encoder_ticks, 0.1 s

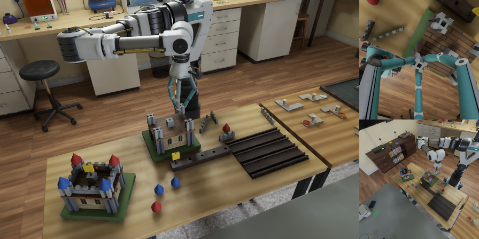R joints 107 70 -96 127 -85 95 -23, 357 -257 139, -1 -5 -100, -18 -98 5, 23, tips 0 -14 197, 18 9 199, -18 9 199. Torso joints 276. Base. Camera 1082 -665 720, -69 38 -61, 51 86 -4
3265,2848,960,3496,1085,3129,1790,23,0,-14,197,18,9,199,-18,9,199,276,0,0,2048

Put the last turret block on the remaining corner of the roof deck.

3261,2849,958,3496,1081,3126,1788,9,0,-7,195,4,2,194,-3,3,194,276,0,0,2048
